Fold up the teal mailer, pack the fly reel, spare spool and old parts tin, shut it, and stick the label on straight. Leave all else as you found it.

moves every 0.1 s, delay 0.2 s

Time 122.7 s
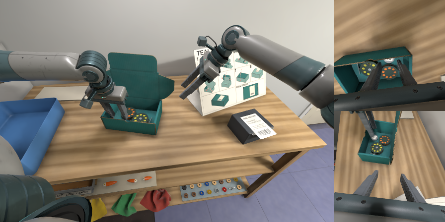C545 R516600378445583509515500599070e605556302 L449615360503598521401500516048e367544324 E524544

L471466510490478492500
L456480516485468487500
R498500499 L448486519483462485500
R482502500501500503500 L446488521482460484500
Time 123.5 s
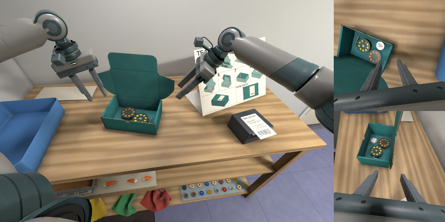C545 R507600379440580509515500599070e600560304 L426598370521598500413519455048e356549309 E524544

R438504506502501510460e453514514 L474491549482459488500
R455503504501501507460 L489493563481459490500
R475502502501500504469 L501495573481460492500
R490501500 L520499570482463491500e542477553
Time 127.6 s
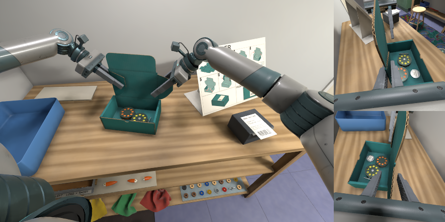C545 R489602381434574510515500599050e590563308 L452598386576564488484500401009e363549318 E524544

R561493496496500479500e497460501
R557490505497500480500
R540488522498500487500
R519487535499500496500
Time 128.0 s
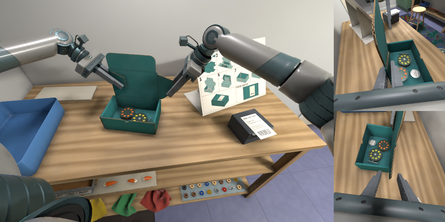C545 R507600380451587508515500599050e594552307 L452598386576564488484500401009e362549318 E524544

R491491534501500506500
R471496521502500513500
R465501495503500514500
R470502473503500513503
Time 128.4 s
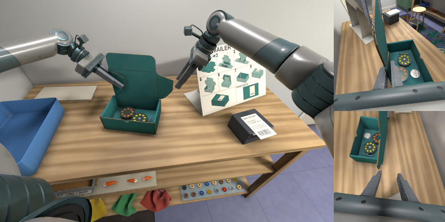C545 R509596390451587507515500599050e585550310 L452598386576564488484500401009e363549318 E524544

R471501462503500512500e522523494
R469501463502500514503e518523494
R461502472502499516500
R458503484501500516495
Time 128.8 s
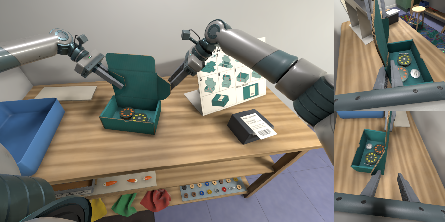C545 R500596384441580510515499599055e591555308 L451598386575564487483500401009e362549318 E524544

R457504495502499515500
R458504503502500514481
R460503508
R465502509501500506500
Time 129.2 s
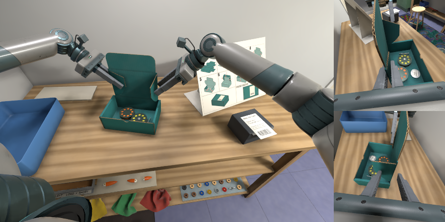C545 R486597379428568511515500599035e592565307 L451598386575565488484500401009e362549318 E524544

R475501506
R486501503
hold
R500501500500501500465
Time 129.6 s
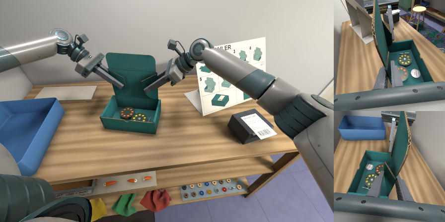C545 R477598382425565511514500599035e585568309 L452598386575565488485500401009e363549318 E524544

hold
hold
R500500498
hold
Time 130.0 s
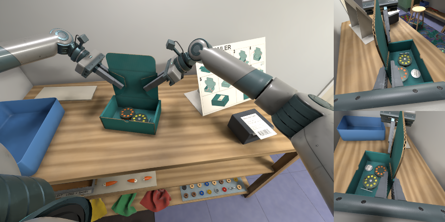C545 R477598382425565511514500599010e584568309 L452598386575565487483500401009e363549318 E524544

hold
L501499499500498500540
hold
hold
L501500498
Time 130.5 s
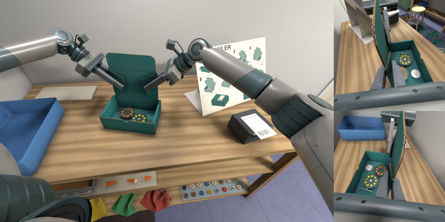C545 R476598382425565511515500599010e584568309 L452598386575565488484500401048e362549318 E524544

L488499500501500502500
L465497502501500506500
L445491508502500511500
L436484514502500514500
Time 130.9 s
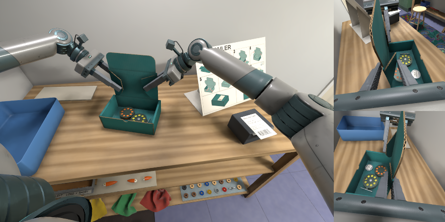C545 R476598382425565511515500599010e584568309 L450598386575565488485500401050e362549318 E524544

L445473523502500516500
L462461533502500516500e522474525
L484450538502500516500
L502444538503500517500
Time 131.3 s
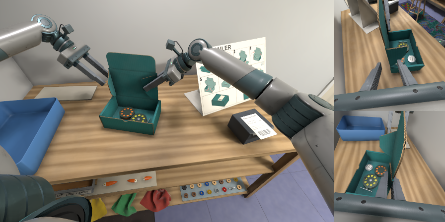C545 R477598382425565512515500599010e585568309 L431591393564576490485500401049e363546318 E524544

L521444528503500516500
L539449513503500515500
L553456500502500515500
L561463491502500515500
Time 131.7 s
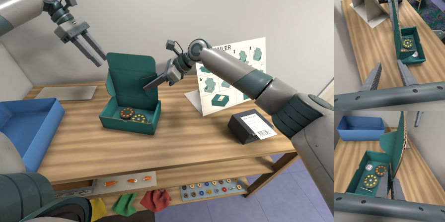C545 R476598382425565511515500599010e584568309 L434575403551586492485500401049e374534328 E524544

L566472486503500516500e537467521
L568482483503500518500e541465520
L558490484503500517500
L538496488
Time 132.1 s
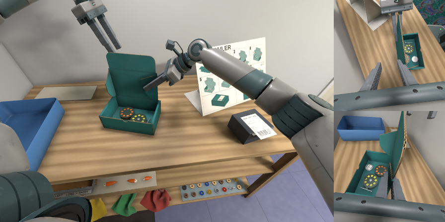C545 R476598382425565512515500599010e584568309 L450566401537593494485500401049e382526333 E524544

hold
hold
L501500498
hold
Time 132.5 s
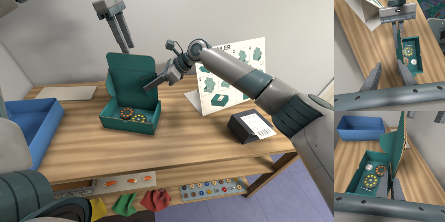C545 R476598382425565512515500599010e584568309 L462564398525597496485500401049e392517337 E524544

hold
hold
L499502484500502500505
L498505470500503500515
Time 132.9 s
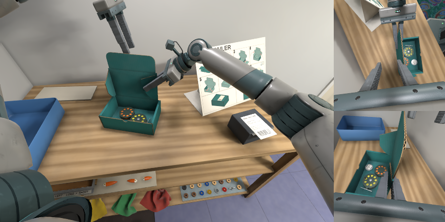C545 R476598382425565512515500599010e584568309 L462564398526597496485500401049e392517337 E524544

L496511463500503500500
L496518464500502500504
L496527470
L497534476
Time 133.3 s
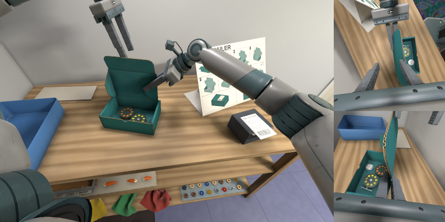C545 R476598382425565511514499599010e584568309 L461566389525597496482500402068e386520335 E524544

L498537483
R501500500500501501500 L499536488500501500496
R501500499 L500530492e488515495
L500524494501500500487
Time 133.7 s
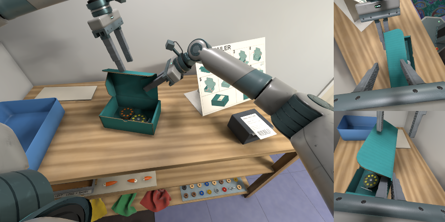C545 R476598382425565511515500599010e584568309 L460574384525597495482500402068e382524333 E524544

L500516495
R500500497500500500540 L500510495
L500506495
hold
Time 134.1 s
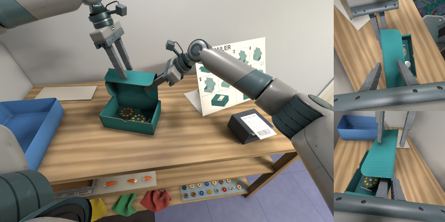C545 R476598382425565512515499599010e584568309 L460581382525597495482500402051e379527331 E524544

R501500499
R504500499
R521500495499501496500
R541500490498502492500e516484498
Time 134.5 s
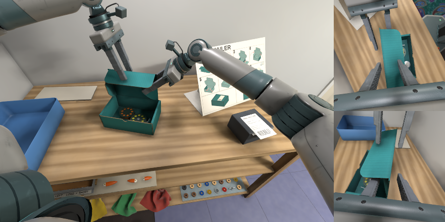C545 R476598382425565512515499599050e584568309 L460582381525597495482500402052e379527331 E524544

R558501484498502488500e529478494
R562502478497502485482e532475491
R550509466497502483500e527474492
R531514454496501481483
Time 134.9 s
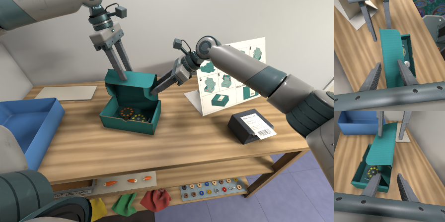C545 R490598379432572512517500599032e595563306 L460582381525597495482500402052e379527331 E524544

R510520446496500479500
R493522445496500478485
R479521451496500478500
R471521458496500479500
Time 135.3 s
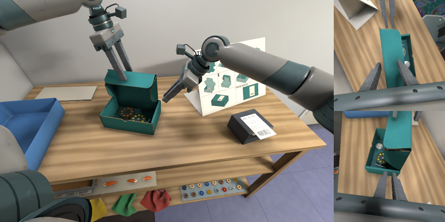C545 R497603364448585510518500598000e600555304 L460582381525597495482500402052e378527331 E524544

R476522472497500484500
R485525484e462495512
R495525493
R500523497
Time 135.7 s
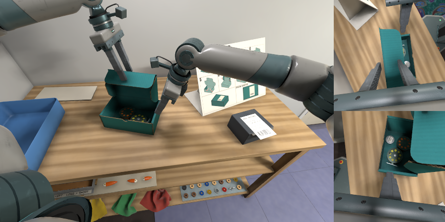C545 R490609355465593507518500598000e592549308 L460582381526597495482500402052e379527331 E524544

R501516498
hold
hold
hold
